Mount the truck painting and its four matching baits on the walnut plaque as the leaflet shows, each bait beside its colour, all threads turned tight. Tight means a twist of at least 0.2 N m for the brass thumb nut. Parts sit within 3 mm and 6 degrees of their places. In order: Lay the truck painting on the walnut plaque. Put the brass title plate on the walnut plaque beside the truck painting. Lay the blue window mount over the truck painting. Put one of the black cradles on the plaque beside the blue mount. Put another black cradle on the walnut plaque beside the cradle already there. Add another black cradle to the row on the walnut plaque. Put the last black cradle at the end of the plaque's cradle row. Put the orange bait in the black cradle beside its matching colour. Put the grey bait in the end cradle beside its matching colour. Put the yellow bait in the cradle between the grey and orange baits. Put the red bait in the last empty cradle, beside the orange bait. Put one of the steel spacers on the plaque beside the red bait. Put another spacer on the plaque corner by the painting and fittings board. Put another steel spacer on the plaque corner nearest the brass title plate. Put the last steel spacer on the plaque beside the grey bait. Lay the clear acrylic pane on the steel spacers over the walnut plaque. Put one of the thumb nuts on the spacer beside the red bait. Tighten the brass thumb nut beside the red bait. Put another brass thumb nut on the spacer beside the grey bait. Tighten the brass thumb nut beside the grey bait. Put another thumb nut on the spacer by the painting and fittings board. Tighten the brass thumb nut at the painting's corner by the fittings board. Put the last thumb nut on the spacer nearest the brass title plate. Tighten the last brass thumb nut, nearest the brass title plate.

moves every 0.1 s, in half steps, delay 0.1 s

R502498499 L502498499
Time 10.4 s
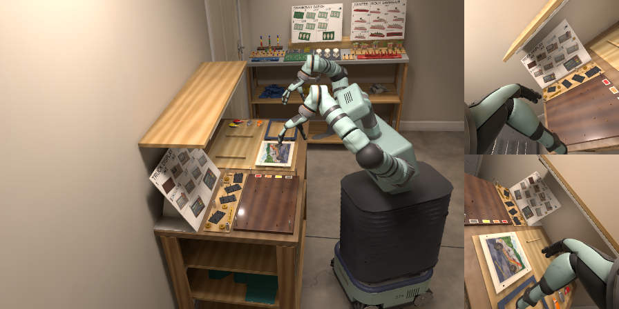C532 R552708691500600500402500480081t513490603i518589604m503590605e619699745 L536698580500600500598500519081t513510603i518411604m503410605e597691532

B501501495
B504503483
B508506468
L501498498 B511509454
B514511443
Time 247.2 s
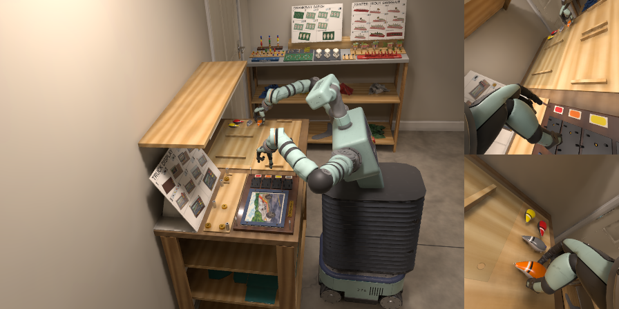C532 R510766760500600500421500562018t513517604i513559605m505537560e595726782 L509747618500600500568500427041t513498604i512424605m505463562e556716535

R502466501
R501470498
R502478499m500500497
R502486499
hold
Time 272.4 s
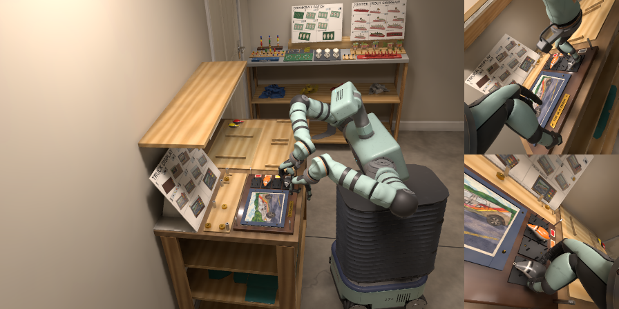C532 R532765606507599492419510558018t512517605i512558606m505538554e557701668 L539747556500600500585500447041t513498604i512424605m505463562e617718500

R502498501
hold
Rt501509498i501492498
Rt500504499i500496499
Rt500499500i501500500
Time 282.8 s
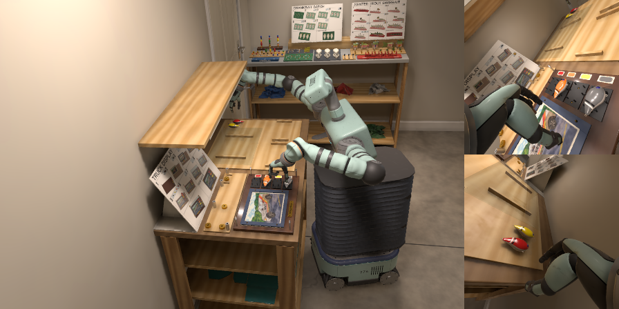C532 R475757786500600500429500429026t512512605i512566606m505537562e561728799 L521747587500600500586500448041t513498604i512424605m506463562e606719546

R490496426
R488502424
R489506428
R492506440
R493508450
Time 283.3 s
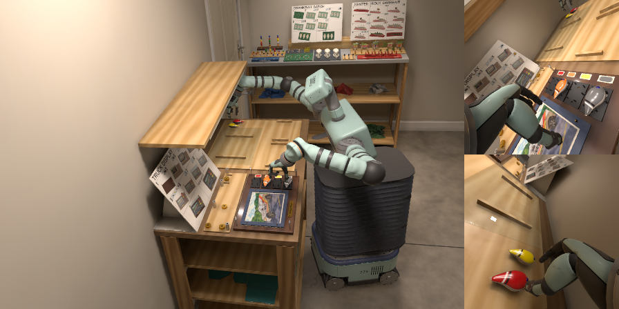C532 R471758767500600500429500429026t512512605i512566606m505537562e557728797 L521747587500600500586500448041t513498604i512424605m506463562e606719546

R494510461
R499512475
R501514484
hold
hold
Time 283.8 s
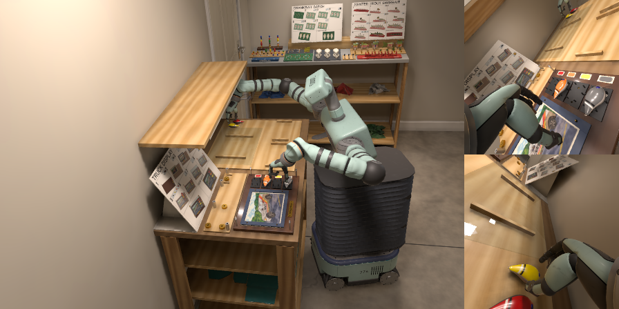C532 R470762760500600500429500429026t512512605i512566606m505537562e555730796 L521747587500600500586500448041t513498604i512424605m505463562e606719546

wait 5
R502498501
hold
hold
hold
R502510499500496500500
R502524499500492500500
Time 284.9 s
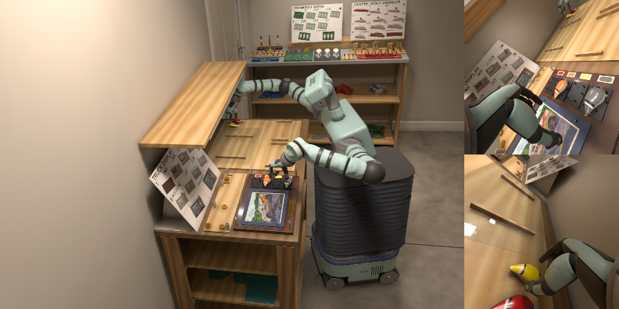C532 R470763760500600500430500428026t512512605i512566606m505537562e555730796 L521747587500600500586500448041t513498604i512424605m505463562e606719546

R501524498
R502518501e495500496
R502508501e497498497 Le494500500
R504500499
hold
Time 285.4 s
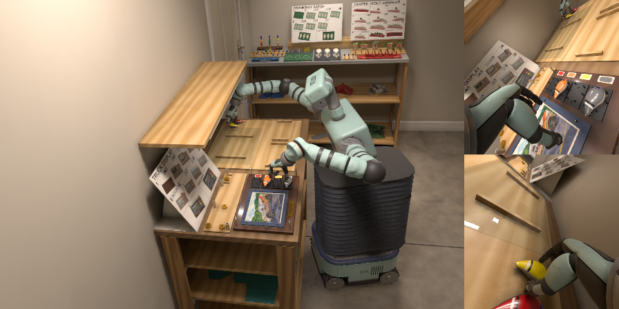C532 R470768760500600500432500427026t512512605i512566606m505537562e555731796 L521747587500600500586500448041t513498604i512424605m505463562e606720546

hold
Rt500503500i500496500
Rt500505500i500494500
Rt500505500i500494500
Rt500505500i500493500
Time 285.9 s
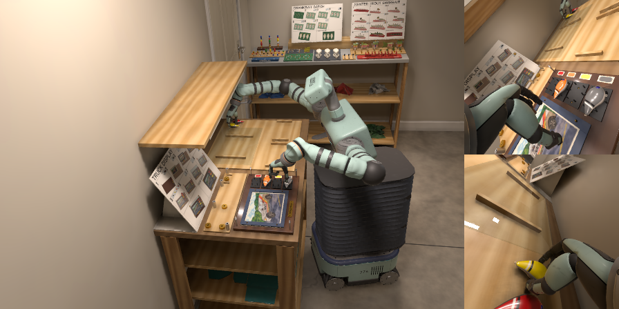C532 R470768760500600500432500427020t512516605i512561606m506537562e555731796 L521747587500600500586500448041t513498604i512424605m505463562e606719546

Rt500505500i500493500
Rt501502499i501496499
Rt500506499i501493498m500500499
Rt500507498i501493498m500500497
R502496501t500509499i501493499
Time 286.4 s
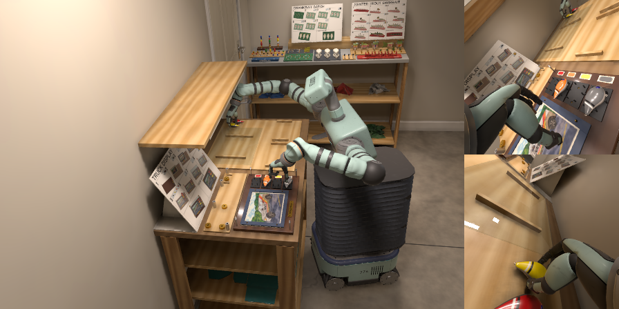C532 R470768760500600500432500427018t513517605i513558605m506537561e555731796 L521747587500600500586500448041t513498604i512424605m505463562e606719546

R502486501m500500497
R502476499m500500497
R502468499i501492498
R502464501
R502470501m500500497
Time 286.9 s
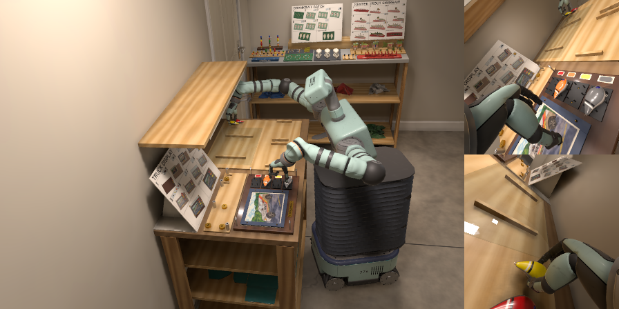C532 R470762760500600500432500427017t513517605i513558605m506537557e554729796 L521747587500600500586500448041t513498604i512424605m505463562e606719546

R502478501
R502486501
hold
hold
hold
B499503498
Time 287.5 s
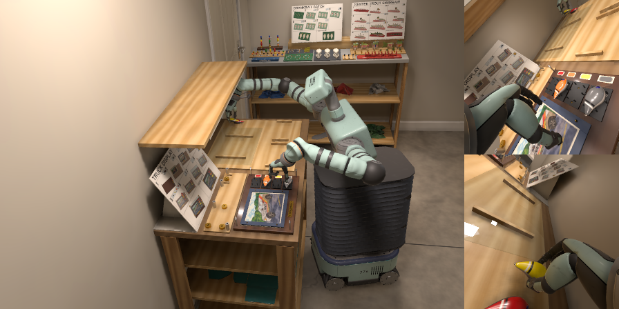C532 R470759760500600500432500427018t513517605i513558605m506537554e554729795 L521747587500600500586500448041t513498604i512424605m505463562e606719546

B497511493
B495523487
R507492491 B492534480
B490544474
B489552470
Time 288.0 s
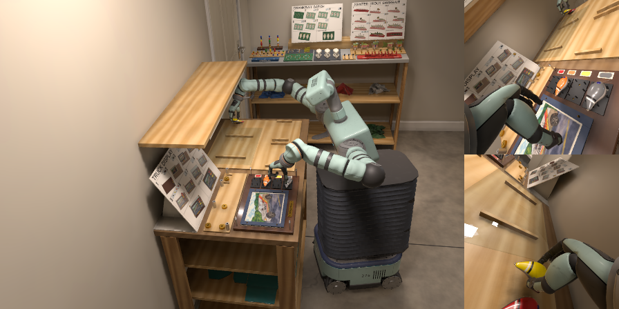C532 R478760757500600500428500430018t513517605i513558605m506537554e566728786 L520747582500600500583500444041t513498604i512424605m505463562e603719534

B488558466
B487560464
B487560465
Rt501508499i500493499m500501500 B487558466
B488553469
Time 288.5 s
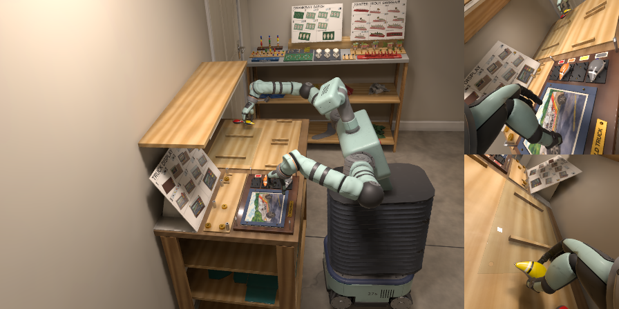C532 R497759744500600500420500440018t513517605i513558605m506537554e588729762 L516747565500600500575500434041t513498604i512424605m505463562e591719507

B490545474
B492535479
B495525485
B497513493
hold
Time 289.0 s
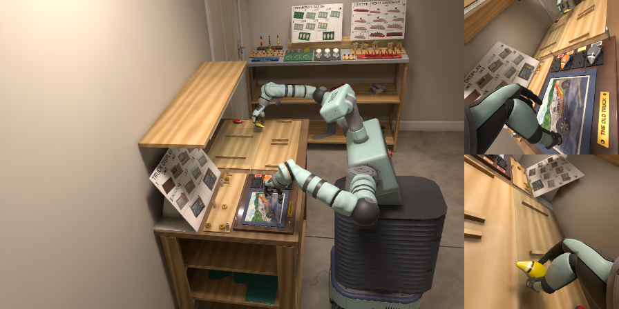C532 R508759735500600500415500447018t513518605i512559606m506538554e599729748 L512747555500600500569500428041t513498604i512424605m505463562e584719494

hold
hold
hold
R502494494
R504486485500504500500
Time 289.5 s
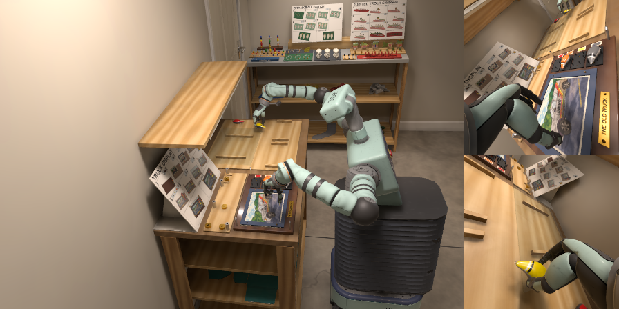C532 R508760735500600500415500447018t513518605i512559606m506538554e599729748 L512747556500600500569500428041t513498604i512424605m506463562e584719494

R506478471500508500500
R508480448500514500500
R508486427500520500500
R509490411500524500500
R511494401500526500500
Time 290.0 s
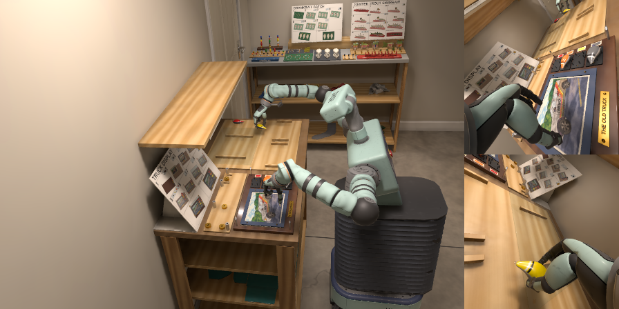C532 R510756722500600501409501459018t513518605i512559606m506538554e600725748 L513747556500600500569500428041t513498604i512424605m505463562e584719494

R512496397498526499500
R512496397498526499500
R512496399500528500500
R512496399498528499500
R512496397498528499500e442476461
